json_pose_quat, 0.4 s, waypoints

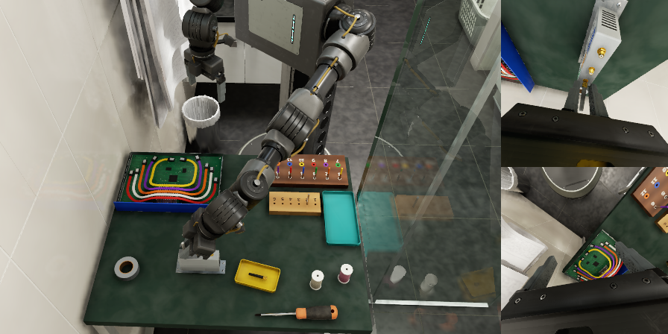R 456 12 236, 0 0 -100, 0 100 0, 110. L 820 280 91, 37 -40 -84, 73 69 -1, 18. Camera 1111 763 1077, -47 -42 -77, -66 75 0
{"right": {"position": [0.456, 0.012, 0.236], "rotation": [0.000, 0.000, -1.000, 0.000], "gripper": 0.110}, "left": {"position": [0.820, 0.280, 0.091], "rotation": [0.261, 0.378, 0.881, -0.116], "gripper": 0.018}}

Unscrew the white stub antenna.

{"left": {"position": [0.819, 0.279, 0.091], "rotation": [0.273, 0.256, 0.924, -0.079], "gripper": 0.000}}
